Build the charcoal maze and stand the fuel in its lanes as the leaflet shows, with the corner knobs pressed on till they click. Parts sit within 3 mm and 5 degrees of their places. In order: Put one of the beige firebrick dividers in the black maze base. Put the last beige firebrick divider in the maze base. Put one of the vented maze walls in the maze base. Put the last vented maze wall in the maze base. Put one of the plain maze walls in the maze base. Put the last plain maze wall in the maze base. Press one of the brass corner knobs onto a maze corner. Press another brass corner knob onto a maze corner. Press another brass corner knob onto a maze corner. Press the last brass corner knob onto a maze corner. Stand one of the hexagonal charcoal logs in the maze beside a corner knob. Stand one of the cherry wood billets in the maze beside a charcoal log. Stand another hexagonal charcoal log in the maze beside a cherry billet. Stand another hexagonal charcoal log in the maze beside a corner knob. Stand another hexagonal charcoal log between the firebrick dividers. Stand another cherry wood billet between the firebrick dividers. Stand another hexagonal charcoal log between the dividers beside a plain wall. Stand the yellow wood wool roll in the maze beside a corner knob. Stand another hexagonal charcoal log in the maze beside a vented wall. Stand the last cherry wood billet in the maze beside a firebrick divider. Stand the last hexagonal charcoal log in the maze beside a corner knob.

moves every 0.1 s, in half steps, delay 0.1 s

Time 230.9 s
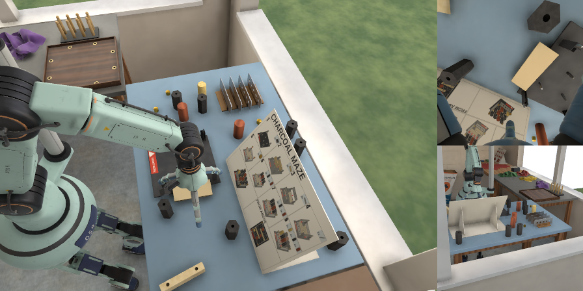C557 R484699339502599490481511598142t500391628i595555629m405555629e411590334

hold
R498516501t500511508i490494507m510494507
R498534501t500502501i497498502m502498502
R498550501t500502501i497498503m503498503
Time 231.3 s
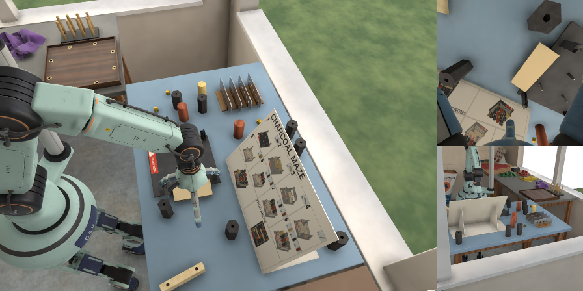C557 R484701339502599490481511598142t500396631i591552632m409552632e411591334

R498562501t500504504i496498502m504498502
R498566501t500504504i496498502m504498502
R498562501t500505504
R498554501t500504503i497498502m503498502
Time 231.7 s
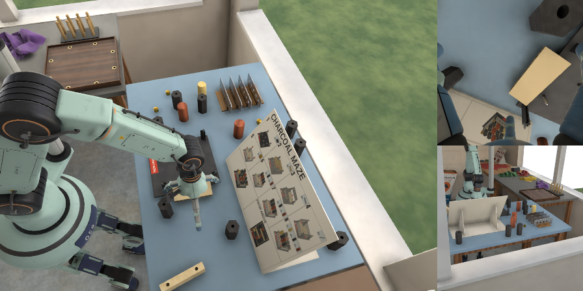C557 R483715339501599489481511598142t500399634i587550635m413550635e418595335

R500546500i497498502
R500538500
R498530501t500502502i496498503m503498502
R500518500t500504503m504498503
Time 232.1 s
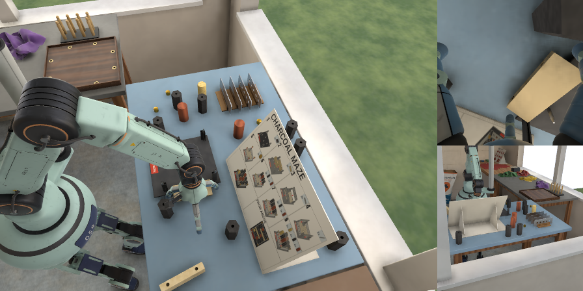C557 R483724339502599489481511598142t500403637i584549636m415549636e424599336

Rt500512508i491495507m510495508
Rt500513508i492495507m509495507
Rt500511506i492495507m509495507
Rt500509502i490494504m510494504
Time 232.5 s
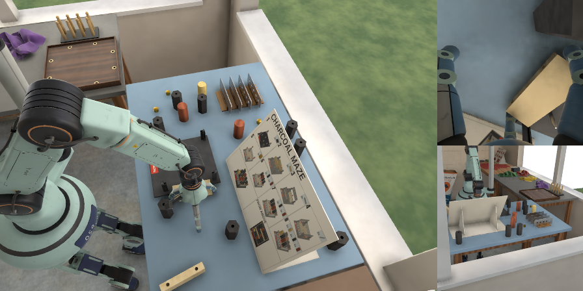C557 R483726339502599490481511598142t500415645i577544643m423544643e425600336

Rt500497497i497498501m503498501
Rt500496498i495498502m505498502
hold
hold
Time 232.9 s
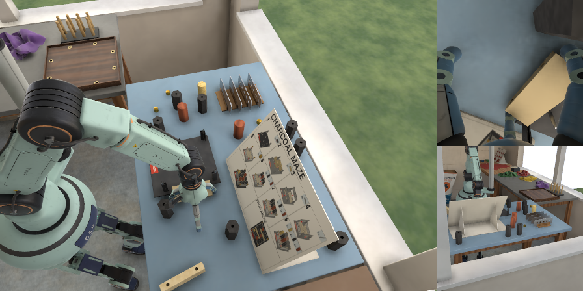C557 R483726339502599490481511598142t500415644i576542644m424542644e425600336

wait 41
R503494497
R508486494
R517484490
R522486486
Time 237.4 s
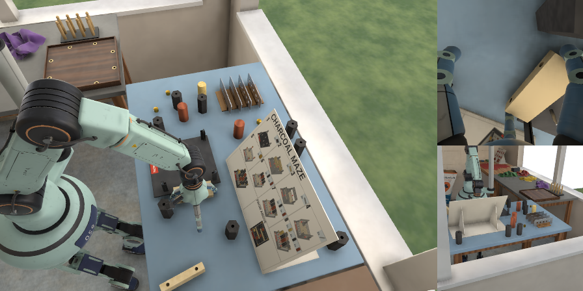C557 R485724339502599489481511598142t500415644i576541644m425542644e425599335

R529490478
R535494471i496500501
R535498462497500499500t500504502i493498503m506497503
R531500453492500497500t500505503i492496504m506497503
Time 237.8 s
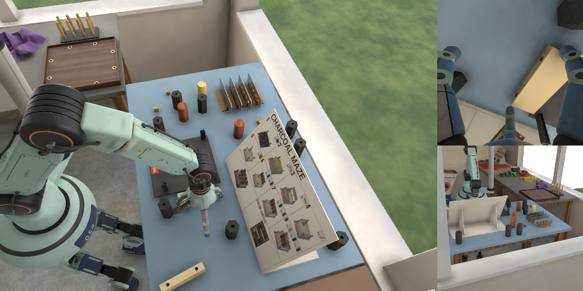C557 R491722333502599489481511598142t500415644i574542645m429541646e427601334

R526500446489500496500
R521500440487500495500t500503501i492495504
R516498444482500495500t500503501i495497502m503498501
R513494452480500496500t500502499i500500498m499500498
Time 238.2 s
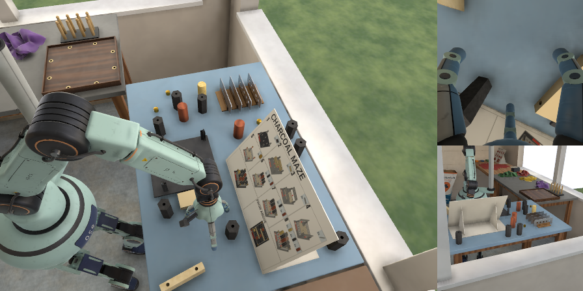C557 R496722321503598482482519596139t500421647i567539648m434538648e429603331

R507486481472500495500t500501501i499500500m501499500
R500478509464498492500t500500499i502501498m497501498
R495474527458498490500
R494474529456500491500m498501499
